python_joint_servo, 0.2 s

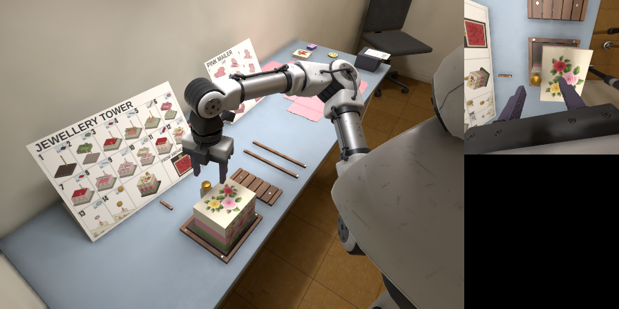R joints 33 112 -70 119 119 -96 143, 558 203 986, -1 0 -100, -78 -62 1, 60. Torso joints 532. Base. Camera 112 413 1525, 62 -38 -69, -51 -86 1
arm.servo_j([0.581, 1.949, -1.219, 2.074, 2.079, -1.675, 2.490])
arm.gripper.move(0.060)
torso.move(0.532)
base.move(0.000, 0.000, 0.000)

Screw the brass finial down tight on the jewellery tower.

arm.servo_j([0.669, 1.936, -1.073, 2.188, 2.169, -1.732, 2.390])
arm.gripper.move(0.100)
torso.move(0.531)
